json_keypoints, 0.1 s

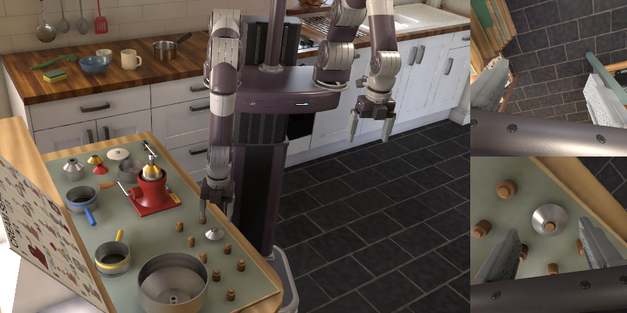R 405 -229 87, 1 0 -100, 26 97 0, 72. L 404 198 363, 0 0 -100, 0 100 0, 94. Base. Camera 1521 -371 1012, -84 14 -53, 12 99 6
{"right": {"points": [404.5, -229.0, 207.1, 393.3, -273.9, 87.2, 417.1, -185.0, 87.0]}, "left": {"points": [404.6, 198.0, 482.8, 404.5, 255.0, 362.9, 404.5, 141.0, 362.8]}, "base": [0.0, 0.0, 0.000]}

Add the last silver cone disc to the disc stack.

{"right": {"points": [411.4, -230.1, 182.3, 400.2, -275.0, 62.4, 424.0, -186.1, 62.2]}, "left": {"points": [404.8, 197.9, 482.8, 404.6, 254.9, 362.8, 404.6, 140.9, 362.8]}, "base": [-0.2, -0.1, 0.000]}
